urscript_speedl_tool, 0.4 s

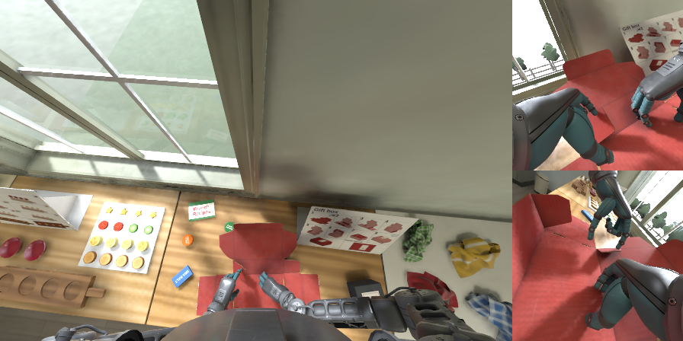R 64 946 -207, 2 100 5, -87 -1 49, 50, tips 15 15 124, 21 79 125, 4 80 125, -12 81 121. L -79 898 -184, 36 92 14, -15 21 -97, 48, tips 16 -3 125, 16 -90 125, 6 -43 74, -10 -41 66. Base. Head 0 69. Camera 963, 0 93 36, 100 0 0

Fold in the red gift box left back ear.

speedl(in_tool([0.000, 0.000, 0.000, 0.00, 0.00, 0.00]), a=5) # right
rq_move(96) # right
set_thumb([0.002, -0.003, -0.001]) # right
set_index([-0.001, 0.004, -0.001]) # right
set_middle([0.000, 0.000, 0.000]) # right
set_ring([0.000, 0.000, 0.000]) # right
speedl(in_tool([0.000, 0.000, 0.002, 0.00, 0.00, 0.00]), a=5) # left
rq_move(126) # left
set_thumb([0.000, 0.000, 0.000]) # left
set_index([-0.003, -0.001, 0.000]) # left
set_middle([0.000, 0.000, 0.000]) # left
set_ring([0.000, 0.000, 0.000]) # left
set_base([0.000, 0.000, 0.000])
set_head([0.00, 0.00])
